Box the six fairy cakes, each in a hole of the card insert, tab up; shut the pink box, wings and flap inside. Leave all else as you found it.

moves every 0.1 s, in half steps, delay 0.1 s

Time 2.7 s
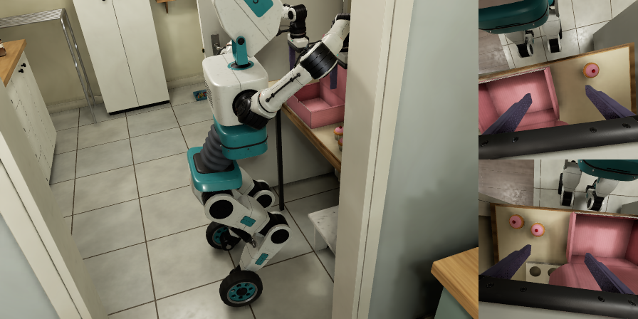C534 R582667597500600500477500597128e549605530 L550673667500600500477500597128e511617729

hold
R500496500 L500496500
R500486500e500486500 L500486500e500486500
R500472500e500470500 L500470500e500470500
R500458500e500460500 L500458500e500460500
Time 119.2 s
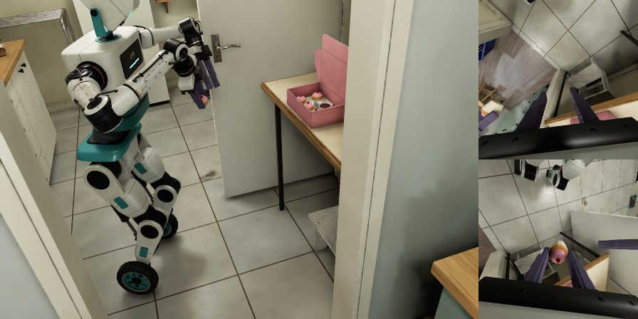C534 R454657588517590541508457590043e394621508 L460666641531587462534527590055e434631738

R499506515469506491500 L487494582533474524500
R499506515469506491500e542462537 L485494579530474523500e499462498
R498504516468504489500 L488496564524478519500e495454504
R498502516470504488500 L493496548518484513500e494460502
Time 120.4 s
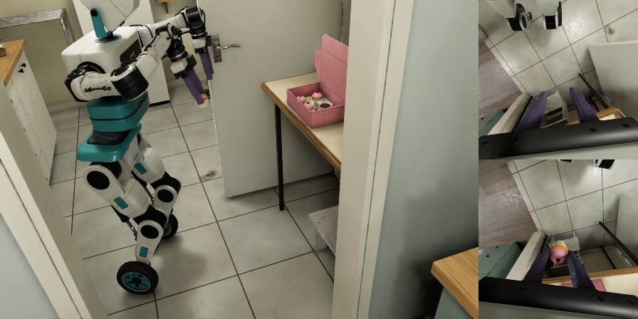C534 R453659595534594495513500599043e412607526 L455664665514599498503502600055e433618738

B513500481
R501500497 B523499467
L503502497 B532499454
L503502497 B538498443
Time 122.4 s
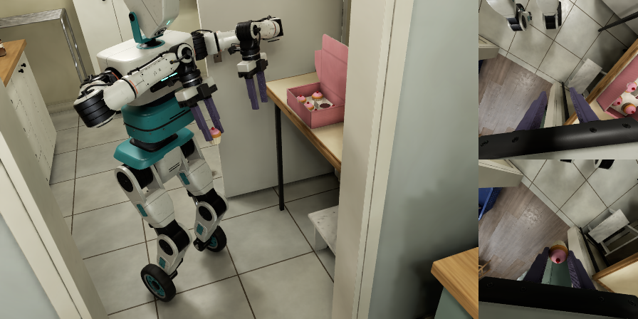C534 R470658526527594479560500580043e400607487 L507664586511599491552502585055e523618660

R503500501 B515501552
B516501560
L501500502 B518501566
R501500502 B520501570
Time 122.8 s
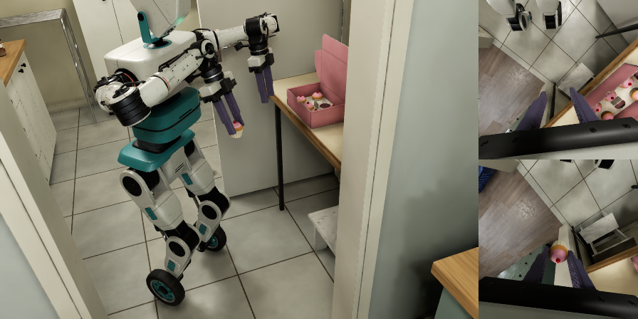C534 R488659535530594484547500588043e425607485 L515664600512599493538502592055e520618676

R501500502 B520501574
B521501578
B521502579
B522502579
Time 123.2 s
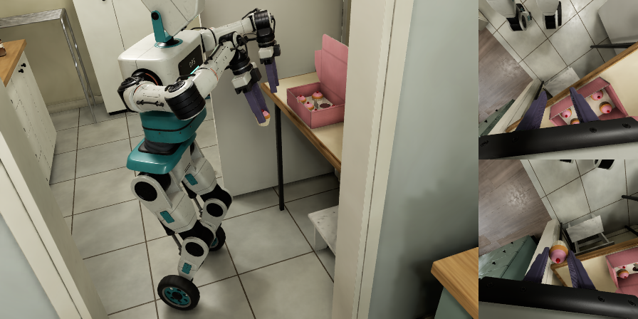C534 R511659552533594491526500597043e461607490 L523664622513599496516502599055e510618697

B521501578
B521501577
B520502573
B519502568
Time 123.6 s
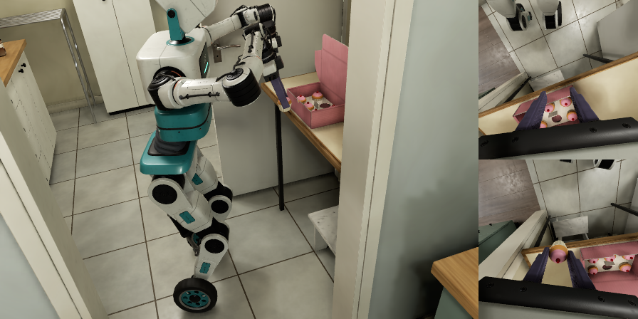C534 R531659576534594499502500600043e497607503 L525664646514599499492502600055e495618716

B517501563
B515500557
B513500549
L499500498 B511501540
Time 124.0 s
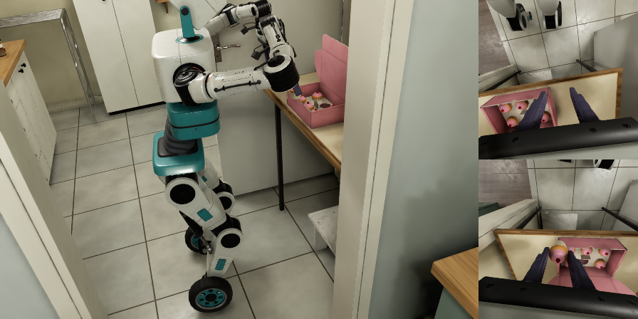C534 R542659599534594506482500598043e524607521 L523664666514599502473502596055e479618729

B509501532
R499500498 B506500523
B503500513
R500498496 L501498497
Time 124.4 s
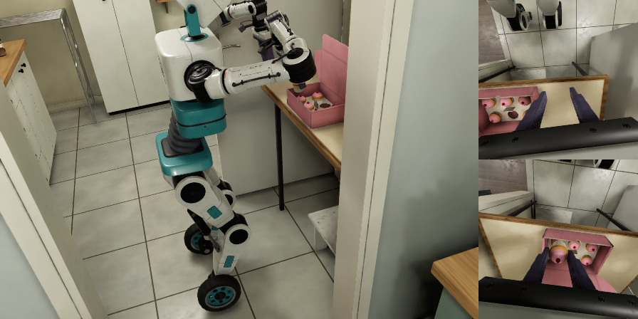C534 R546659611533594509472500596043e536607531 L520664677514599503463502593055e470618734

hold
R500500500
hold
hold
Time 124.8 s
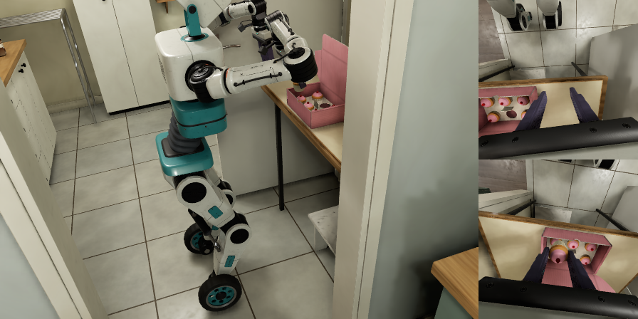C534 R546658611533594510471500596043e536607532 L520664677514599503462502593055e470618734

hold
R519510516
R541522534
R553530544
R557532549
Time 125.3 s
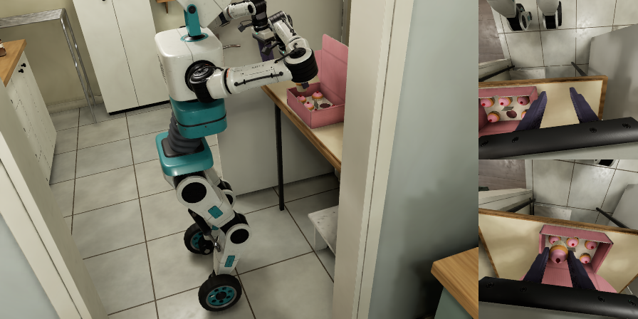C534 R551661615533594510471500596043e538609535 L520664677514599504462502593055e470618734

R561532552
R561534554
R561534554
R561532552e505514547
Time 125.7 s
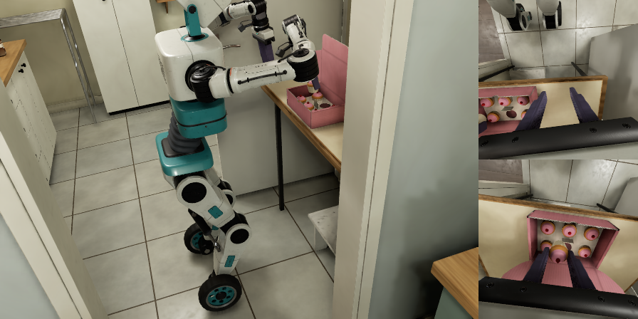C534 R563668626532594509472500596043e540613546 L520664677514599504462502593055e470618734

R557530547502498499500e503510546
R547524538
R526514522
R507504508501500497500
